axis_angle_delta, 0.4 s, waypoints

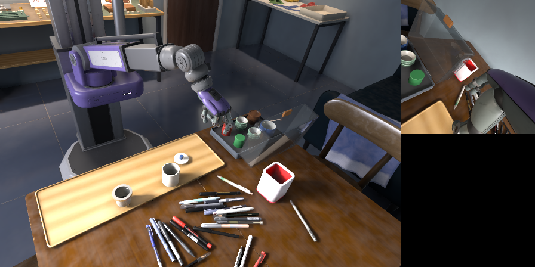R 733 216 186, 0 0 -100, 90 43 0, 64, tips 15 8 122, 24 87 123, 6 87 123, -8 31 78, -18 32 70. Base. Camera 1216 -217 682, -61 47 -64, 54 84 10

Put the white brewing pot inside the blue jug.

position: 0.8 -11.8 -1.1; rotation: -0.18 -0.06 0.98 2.3; gripper: 6.5; thumb: 0.0 -0.1 0.0; index: -0.1 0.0 0.0; middle: 0.0 0.1 0.0; ring: -0.1 0.0 0.0; little: 0.0 0.0 0.1
base: 0.0 0.0 0.0
